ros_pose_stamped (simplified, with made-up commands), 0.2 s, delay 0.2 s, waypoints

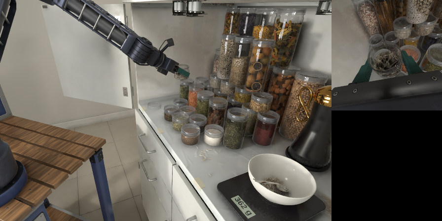R 561 558 189, 55 67 -51, 77 -63 0, 67. Camera 818 -293 453, -33 83 -46, 93 37 0
pose: {position: {x: 0.5613, y: 0.5580, z: 0.1894}, orientation: {x: -0.784, y: -0.371, z: -0.449, w: 0.214}}
gripper: {position: 0.0669}

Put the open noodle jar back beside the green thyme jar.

pose: {position: {x: 0.5929, y: 0.6132, z: 0.1891}, orientation: {x: -0.785, y: -0.374, z: -0.446, w: 0.213}}
gripper: {position: 0.0606}
